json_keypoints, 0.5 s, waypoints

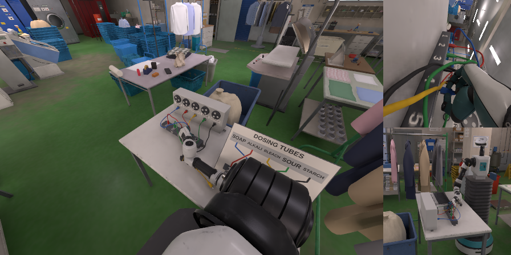R 459 -517 874, 16 -86 -48, 98 9 17, 1, tips 15 35 106, 18 58 109, 6 45 63, -11 43 56, -22 42 51. Base. Head -49 44. Camera 48 -65 1515, 47 -54 -70, -75 -66 0
{"arm": {"points": [439.5, -413.3, 931.8, 448.4, -517.7, 872.5, 469.1, -515.9, 876.1], "thumb": [15.3, 35.5, 106.0], "index": [18.1, 58.0, 109.5], "middle": [6.3, 45.2, 62.5], "ring": [-10.5, 43.1, 55.9], "little": [-22.1, 42.0, 50.6]}, "base": [0.0, 0.0, 0.000], "head": [-0.849, 0.763]}

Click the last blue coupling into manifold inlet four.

{"arm": {"points": [433.1, -415.2, 919.9, 441.3, -519.5, 860.3, 461.0, -517.8, 863.5], "thumb": [20.5, 57.1, 91.3], "index": [24.2, 34.0, 91.8], "middle": [6.3, 44.4, 63.1], "ring": [-10.7, 43.4, 55.9], "little": [-21.7, 42.0, 50.6]}, "base": [-0.1, -0.1, 0.000]}
